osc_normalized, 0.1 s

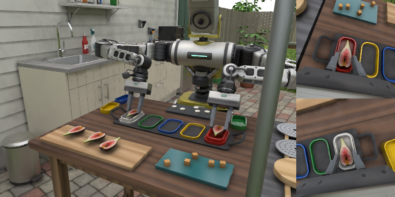R 399 -203 42, 37 -3 -93, -7 -100 0, 40. L 421 156 43, 56 -3 -83, -7 -100 0, 40. Base. Camera 1248 250 407, -86 -39 -31, -41 91 0

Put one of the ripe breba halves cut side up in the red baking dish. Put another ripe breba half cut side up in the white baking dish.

[0.000, -0.002, -0.006, 0.000, 0.000, 0.000, 0.22, 0.000, 0.000, -0.006, 0.000, 0.000, 0.000, 0.22, 0.000, 0.000, 0.000]
